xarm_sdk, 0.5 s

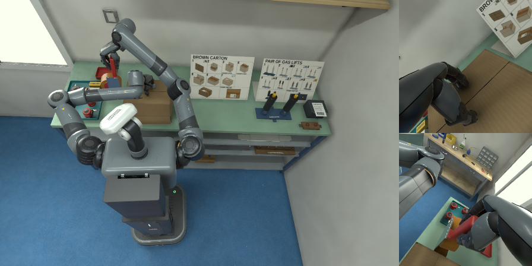R 537 176 1225, -12 -1 -99, 5 100 -2, 16, tips 15 27 124, 25 58 125, 6 62 124, -13 50 119. L 542 14 1049, 1 0 -100, -98 18 0, 58, tips 16 -10 123, 27 -83 124, 6 -86 124, -16 -86 121. Base. Camera -324 -155 2044, 49 -10 -86, -6 -100 8
right.set_servo_cartesian([537.0, 175.6, 1225.0, -178.9, -6.8, 176.8])
right.set_gripper_position(146)
right.move_thumb(15.2, 27.1, 123.9)
right.move_index(24.5, 58.4, 125.0)
right.move_middle(5.6, 61.7, 124.4)
right.move_ring(-12.8, 49.5, 119.2)
left.set_servo_cartesian([541.7, 14.0, 1049.1, -179.7, 0.1, -100.6])
left.set_gripper_position(513)
left.move_thumb(15.9, -9.8, 123.0)
left.move_index(26.8, -82.7, 124.5)
left.move_middle(5.6, -85.9, 124.0)
left.move_ring(-16.1, -86.2, 120.8)
base.move(0.0, 0.0, 0.0)

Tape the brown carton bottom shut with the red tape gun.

right.set_servo_cartesian([539.2, 168.1, 1247.6, -175.4, -7.5, 175.3])
right.set_gripper_position(16)
right.move_thumb(21.7, 61.2, 110.7)
right.move_index(22.6, 34.9, 114.3)
right.move_middle(5.6, 50.2, 119.9)
right.move_ring(-13.0, 49.9, 119.2)
left.set_servo_cartesian([542.1, 15.0, 1037.9, -180.0, 0.5, -100.2])
left.set_gripper_position(542)
left.move_thumb(16.6, -8.0, 123.4)
left.move_index(26.9, -85.5, 124.7)
left.move_middle(5.6, -86.4, 124.2)
left.move_ring(-16.4, -85.8, 120.8)
